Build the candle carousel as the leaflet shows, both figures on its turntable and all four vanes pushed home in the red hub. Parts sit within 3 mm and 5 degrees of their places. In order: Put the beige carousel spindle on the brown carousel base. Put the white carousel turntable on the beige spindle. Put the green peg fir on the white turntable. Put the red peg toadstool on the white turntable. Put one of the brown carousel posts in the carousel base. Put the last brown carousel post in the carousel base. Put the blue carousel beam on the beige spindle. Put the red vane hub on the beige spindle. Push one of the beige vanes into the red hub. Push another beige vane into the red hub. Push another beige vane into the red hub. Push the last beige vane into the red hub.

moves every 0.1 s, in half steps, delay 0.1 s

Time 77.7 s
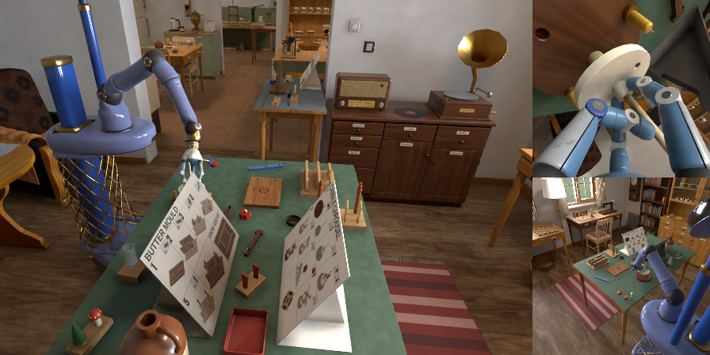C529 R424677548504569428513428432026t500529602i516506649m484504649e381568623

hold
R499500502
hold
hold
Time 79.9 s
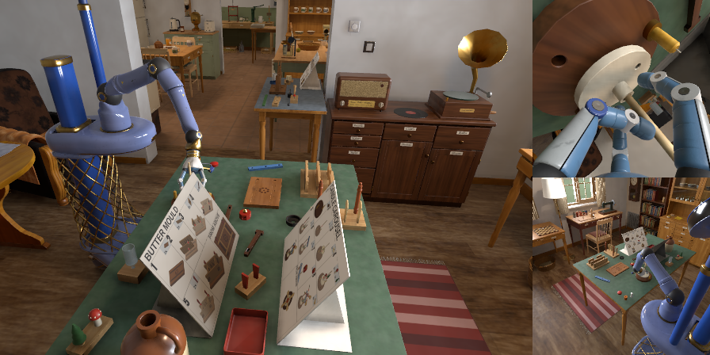C529 R424685548504569428513428432046t500529602i529515648m471514648e385575623

hold
hold
R499484515
R498468533
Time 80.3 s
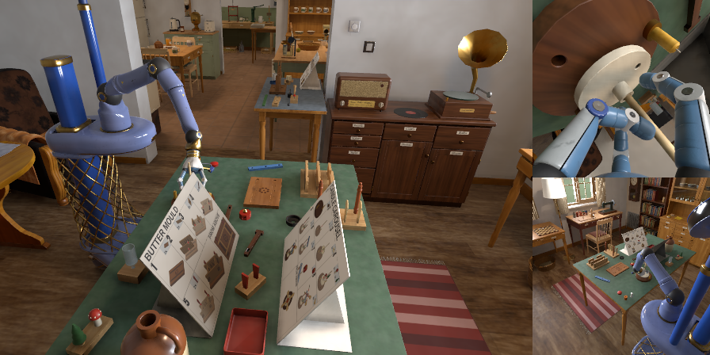C529 R424685548504569428513428432048t500529602i529516647m471516647e385575623

R498456546m500501500
R497454548
R496458543
R496468534
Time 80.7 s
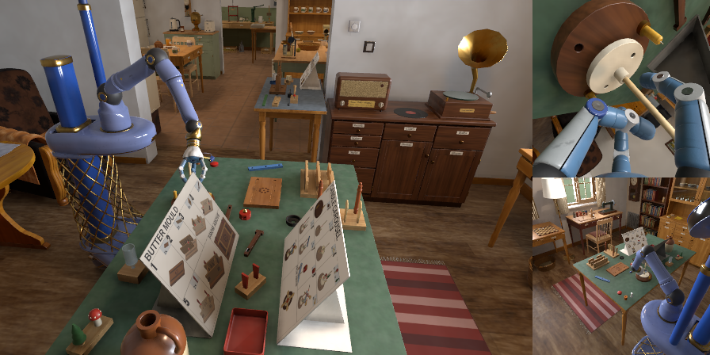C529 R423675558505569428513428432048t500529602i529516647m471517647e382567628

R499482520
hold
hold
hold
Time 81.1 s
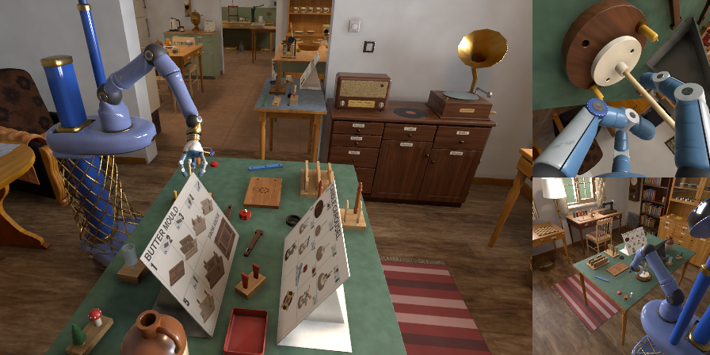C529 R423672562505569428513428432048t500529602i529516647m471517647e380562631

R500472500t500488519i491495500m509495500
R500440500t500454541i495498500m505497500
R499410497t500449538m503498500
R496392491502498501500t500460522e437436492
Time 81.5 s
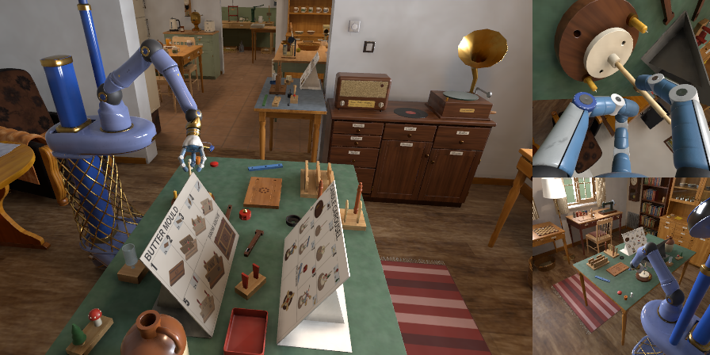C529 R423663562504569428513428432022t500502634i524514647m476514647e377558631

R481392467510492503500t500481507
R460408438518486505500t500493502
R444444412526480507500
R435476396532474508500t500499500
